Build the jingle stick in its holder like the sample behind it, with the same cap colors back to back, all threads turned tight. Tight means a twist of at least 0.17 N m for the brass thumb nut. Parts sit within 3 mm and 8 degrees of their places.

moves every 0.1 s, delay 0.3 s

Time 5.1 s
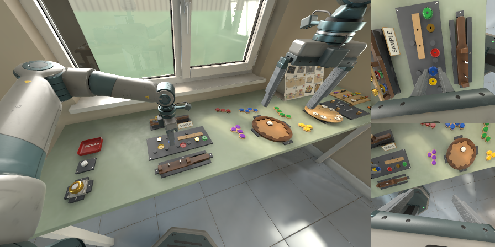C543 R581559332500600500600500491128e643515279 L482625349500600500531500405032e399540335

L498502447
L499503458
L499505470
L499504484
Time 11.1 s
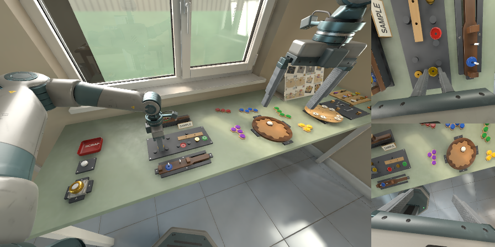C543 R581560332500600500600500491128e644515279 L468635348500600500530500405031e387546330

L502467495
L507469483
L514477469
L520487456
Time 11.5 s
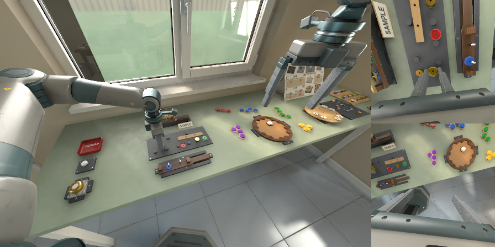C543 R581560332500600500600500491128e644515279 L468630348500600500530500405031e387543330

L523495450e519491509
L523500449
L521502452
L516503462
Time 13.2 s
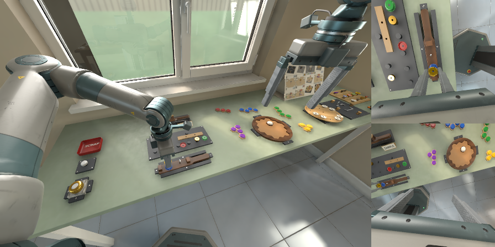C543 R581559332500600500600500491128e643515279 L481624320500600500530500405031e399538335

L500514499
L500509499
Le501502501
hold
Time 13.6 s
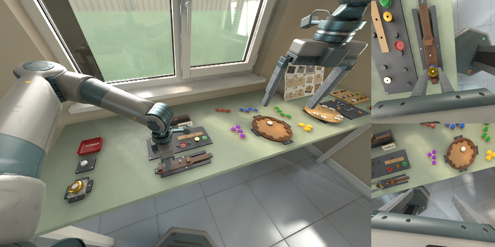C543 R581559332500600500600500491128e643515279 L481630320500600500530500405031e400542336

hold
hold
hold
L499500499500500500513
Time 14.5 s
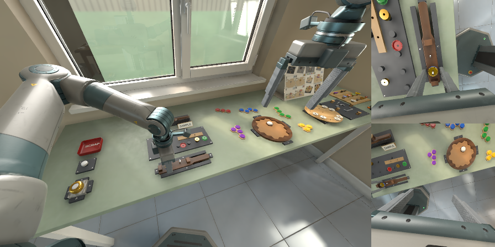C543 R581560332500600500600500491128e643515279 L481633320500600500530500405044e400543336

L501475501500501500500
L505466504500502500500
L514469513500507500500e511478500
L528480525500513500500
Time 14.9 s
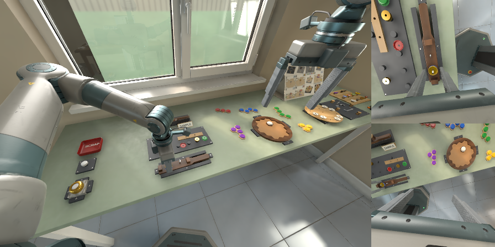C543 R581560332500600500600500491128e643515279 L481630320500600500530500405044e400542336

L539492536500518500500
L546500542500521500500
L547503544501522500500
L548504544501523500500
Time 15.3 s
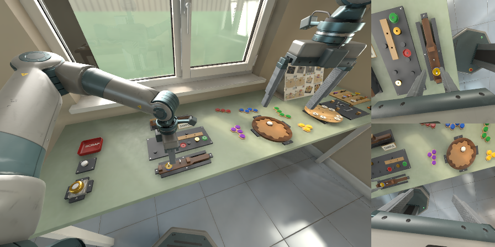C543 R581560332500600500600500491128e644515280 L487621326500600500521500402044e403535336

L548504544501523499500
L548504544501523499500e548510509
L546504543501522499500
L544504541501521500500
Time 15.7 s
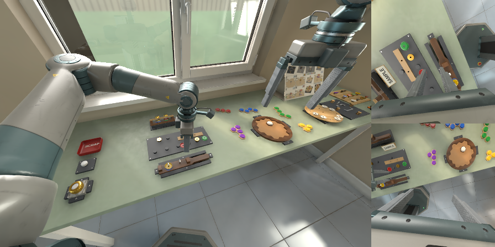C543 R581560332500600500600500491128e643515279 L503622341500600499494499400044e418538341

L537504535501518500500
L529503526501514499500
L518501517502509499500
hold
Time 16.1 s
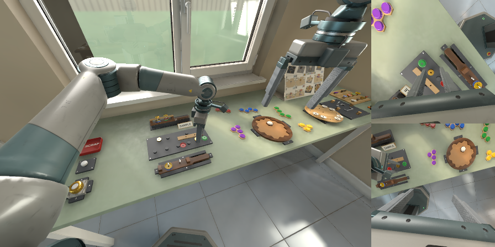C543 R581559332500600500600500491128e643515279 L520623356499600499468499405044e435541343

hold
hold
hold
L499507500
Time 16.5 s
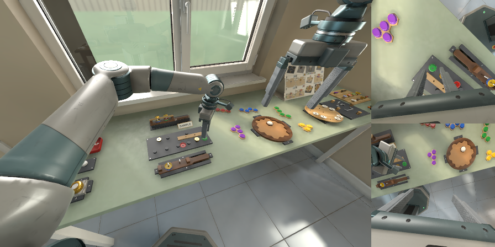C543 R581559332500600500600500491128e643515279 L526624362500600500459500409044e443543344

L499514500
L499521500
L499522500
L499519500
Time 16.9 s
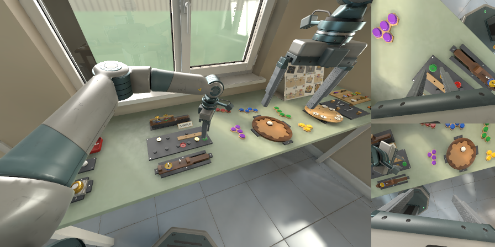C543 R581559332500600500600500491128e643515279 L526625362500600500459500409044e443544344

L499514499
L499508499
hold
hold
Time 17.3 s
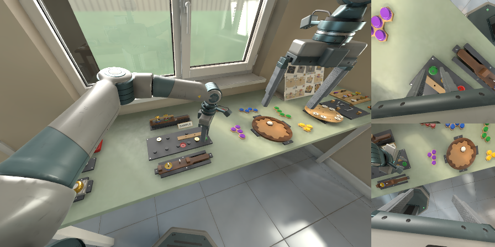C543 R581559332500600500600500491128e643515279 L526632362500600500459500409044e444548344

hold
L499499499500500500484
hold
hold
hold
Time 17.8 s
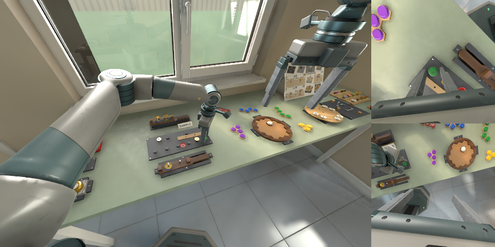C543 R581559332500600500600500491128e643515279 L526634362500600500459500409044e444550344

L500497499
L500490499
L499480499
L496470495500499500500
L490465490500497500500
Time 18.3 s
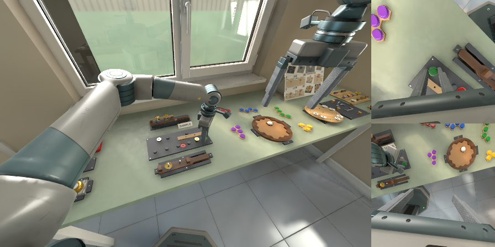C543 R581559332500600500600500491128e643515279 L526634362500600500459500409031e444550344

L479472476500494500500
L468483464500491500500e466483497
L460494454499489500500e459487496
L457498450499488500500
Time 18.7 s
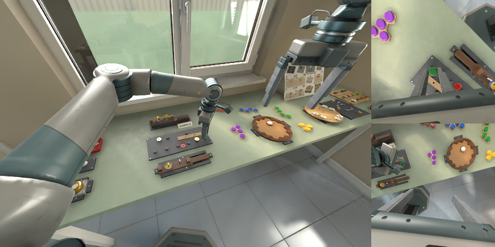C543 R581559332500600500600500491128e643515279 L525626361500600500460500408031e442545344

L456501449498487500500
L456501449499487500500
L458501451499488500500
L461501454499489500500
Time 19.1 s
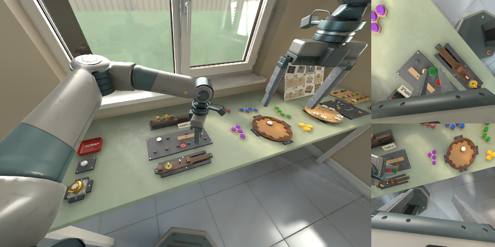C543 R581559332500600500600500491128e643515279 L513622347500600501471501404031e429539343

L469503463499491501500
L478505474499494501500
L488504485
hold
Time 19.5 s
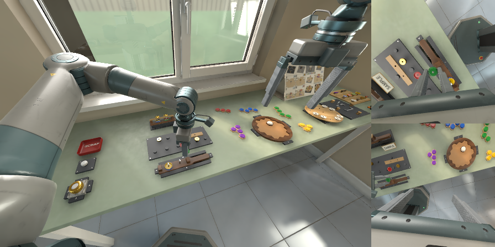C543 R581559332500600500600500491128e643515279 L499622331501600501485501401031e416537340

hold
hold
L499503499
L498506499
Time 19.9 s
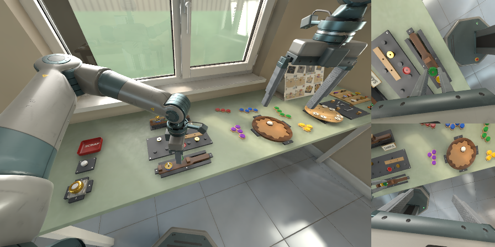C543 R581559332500600500600500491128e643515279 L493623324500600500490500400031e412538339

L498509499
L499511499500499499500
L499514499e502509501
L499517499
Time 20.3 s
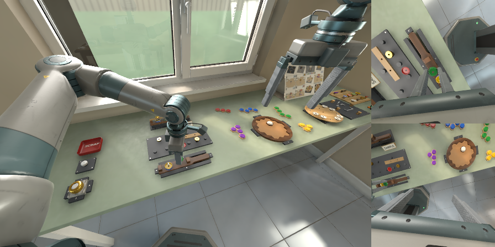C543 R581559332500600500600500491128e643515279 L493625324500600500490500400031e412538339

L500518500
L500517499
L499511499
hold
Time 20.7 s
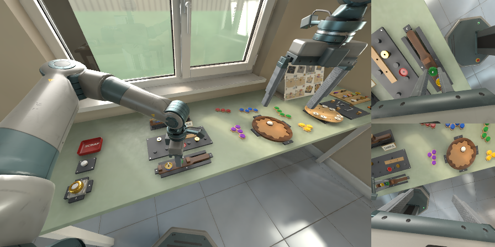C543 R581559332500600500600500491128e643515279 L493630324500600500491500400031e412541340

hold
L499500499
hold
hold
L499500499500500500513
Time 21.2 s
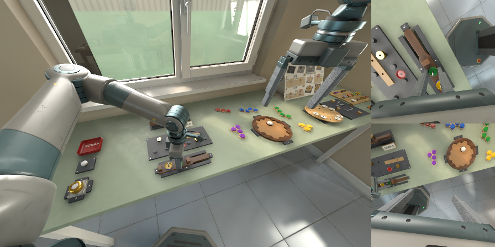C543 R581559332500600500600500491128e643515279 L493634324501600500491500400031e412545340

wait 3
L499495499
L499486499
L500473501
L500463503500499500500
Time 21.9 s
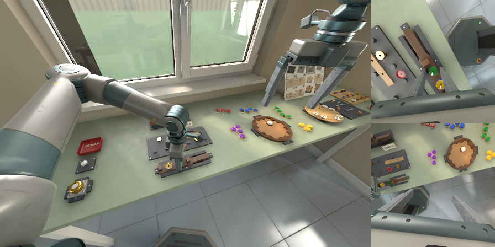C543 R581559332500600500600500491128e643515279 L493634324500600500491500400045e412545340

L502466516500493500500e497478496
L504480535500485500500e499488498
L506496551500478500500e503500501
L506506558500475500500e507508503
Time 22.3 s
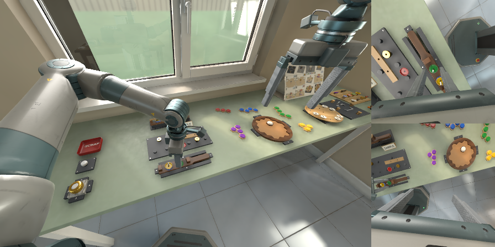C543 R581559332500600500600500491128e643515279 L493626324500600500492500400044e412540339

L505508552500477500500e507508503
L504507540501482500500
L503504525501488500500
L501502512
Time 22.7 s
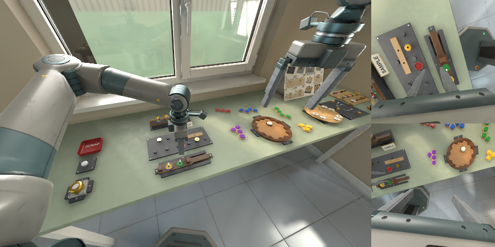C543 R581560332500600500600500491128e643516279 L495623339500600499514499401044e412538339

L500500504
hold
hold
L499506500
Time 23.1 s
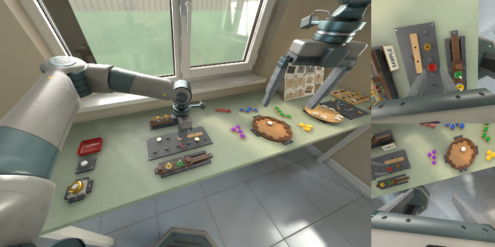C543 R581559332500600500600500491128e643515279 L496625350500600499531499405044e414539340

L499514500
L499521500
L499522500501500500500
L500519500
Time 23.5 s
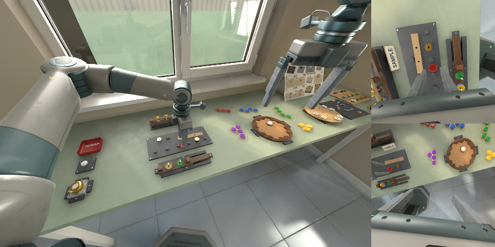C543 R581559332500600500600500491128e643515279 L496626351500600500531500405044e414540340

L500514499
hold
L499503499
hold
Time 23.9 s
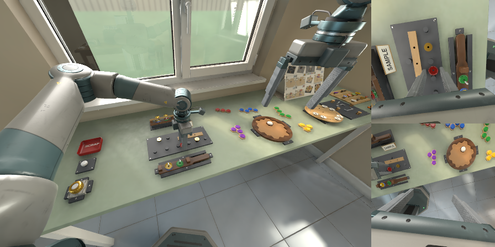C543 R581559332500600500600500491128e643515279 L497633351500600500531500405044e415544341

hold
hold
L499499499500500500484
hold
hold
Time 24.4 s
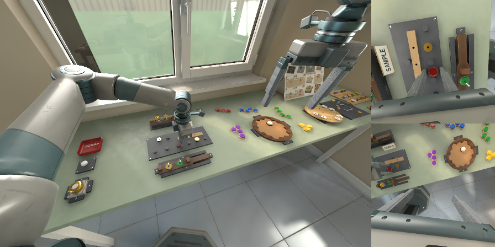C543 R581559332500600500600500491128e643515279 L497635351500600500531500405044e415546341

hold
L499494499
L499485499
L499474498
L499465494
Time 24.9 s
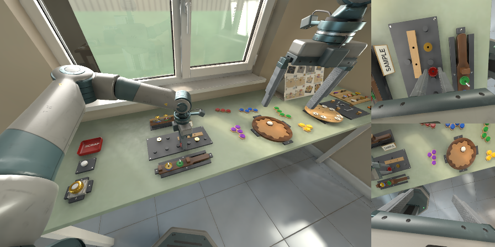C543 R581559332500600500600500491128e643515279 L497635351500600500531500405032e415546341

L498466482
L495476463e492481495
L493488448
L492496440
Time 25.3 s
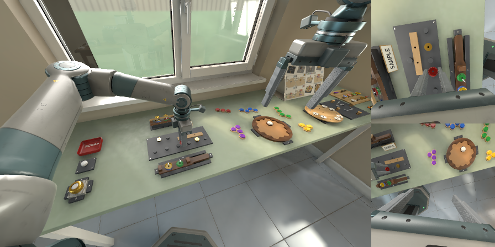C543 R581559332500600500600500491128e643515279 L496627350500600501531500405032e414541340

L492501445
L494504458
L496505474
L498503487
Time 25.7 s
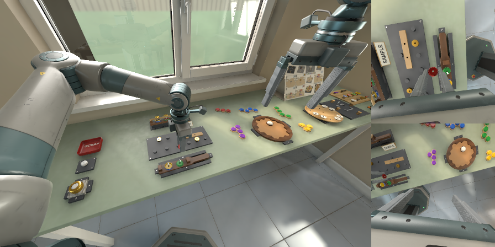C543 R581559332500600500600500491128e643515279 L495621335500600501531501405032e412536339

hold
L499500498
hold
hold
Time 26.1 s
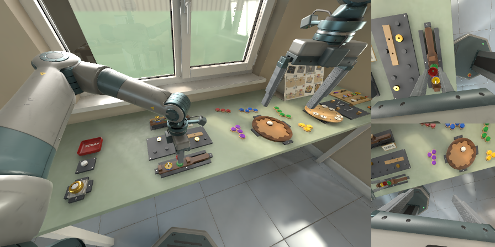C543 R581559332500600500600500491128e643515279 L493623324500600501531501405032e412536339

L499502499
L499506499
L499509498
L499510499
L499512499500500499500e500507501
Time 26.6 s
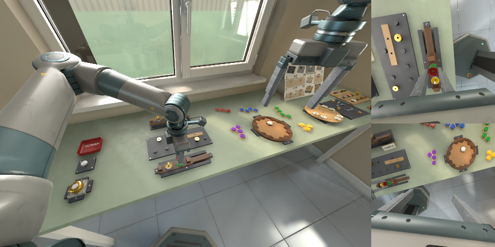C543 R581559332500600500600500491128e643515279 L493623324500600500531500405032e412536339

L499515499
L499516499
L499514499
L499509499
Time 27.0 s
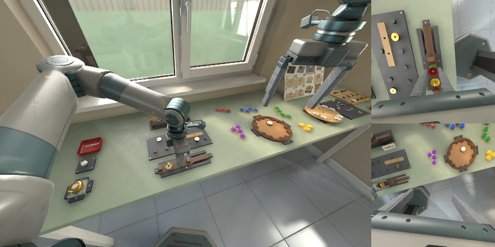C543 R581559332500600500600500491128e643515279 L493627324500600500531500405032e412539340

hold
hold
hold
hold
